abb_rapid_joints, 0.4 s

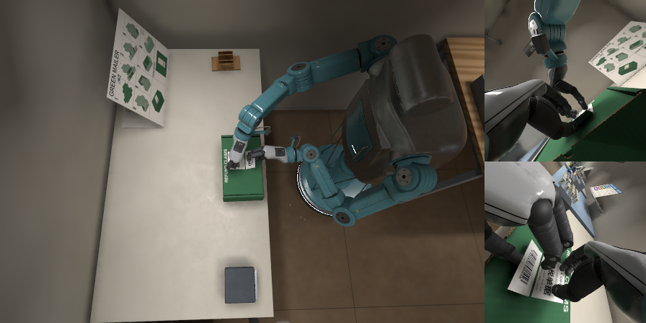R joints 82 -2 -59 52 59 -62 -25, 653 63 99, 20 -7 -98, 41 91 2, 31, tips 15 23 124, 22 69 125, 4 70 125. L joints 33 15 -51 114 -42 -66 60, 575 65 113, 75 1 -67, -67 -1 -75, 25, tips 14 -25 124, 21 -65 126, 4 -66 125. Torso joints 239. Base. Camera 676 445 1218, -5 -31 -95, -100 7 3
T_ROB_R: MoveAbsJ [81.7,-1.9,-59.1,52.2,59.4,-61.6,-25.3], vmax, fine, tool0;
T_ROB_R: g_MoveTo 31.3;
T_ROB_R: Set_thumb [15.2,23.4,124.3];
T_ROB_R: Set_index [21.5,68.9,125.3];
T_ROB_R: Set_middle [4.3,70.5,125.0];
T_ROB_L: MoveAbsJ [33.4,15.1,-50.5,114.4,-42.5,-66.4,60.0], vmax, fine, tool0;
T_ROB_L: g_MoveTo 25.1;
T_ROB_L: Set_thumb [14.4,-25.5,124.3];
T_ROB_L: Set_index [20.7,-65.5,125.7];
T_ROB_L: Set_middle [3.8,-65.7,125.0];
Set_torso [239.2];
Set_base [0.0,0.0,0.0];

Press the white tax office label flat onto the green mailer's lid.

T_ROB_R: MoveAbsJ [81.5,-2.7,-59.5,50.0,59.3,-61.3,-26.3], vmax, fine, tool0;
T_ROB_R: g_MoveTo 35.6;
T_ROB_R: Set_thumb [15.8,23.2,124.5];
T_ROB_R: Set_index [22.1,77.2,127.1];
T_ROB_R: Set_middle [4.3,69.8,125.2];
T_ROB_L: MoveAbsJ [30.0,15.6,-51.7,120.0,-44.5,-69.1,58.3], vmax, fine, tool0;
T_ROB_L: g_MoveTo 22.6;
T_ROB_L: Set_thumb [15.4,-28.5,124.3];
T_ROB_L: Set_index [20.7,-64.8,125.7];
T_ROB_L: Set_middle [3.8,-65.8,124.9];
